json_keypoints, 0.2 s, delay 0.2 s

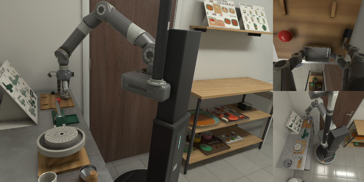R 650 176 39, 0 0 -100, 89 -46 0, 80, tips 0 -57 176, 30 95 176, 0 46 178, -30 108 170. Base. Camera -484 912 529, 55 -77 -32, -80 -60 8
{"arm": {"points": [650.1, 175.4, 158.6, 605.7, 198.2, 38.6, 694.5, 152.8, 38.6], "thumb": [0.0, -56.6, 175.7], "index": [30.3, 95.1, 175.8], "middle": [0.0, 46.4, 178.1], "ring": [-30.3, 108.3, 170.1]}, "base": [0.0, 0.0, 0.000]}

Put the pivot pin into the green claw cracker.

{"arm": {"points": [650.0, 175.5, 162.7, 602.3, 200.0, 42.7, 697.6, 151.2, 42.7], "thumb": [0.0, -61.1, 175.8], "index": [30.3, 94.9, 175.9], "middle": [0.0, 50.9, 178.4], "ring": [-30.3, 108.6, 170.2]}, "base": [-0.2, 0.0, 0.000]}
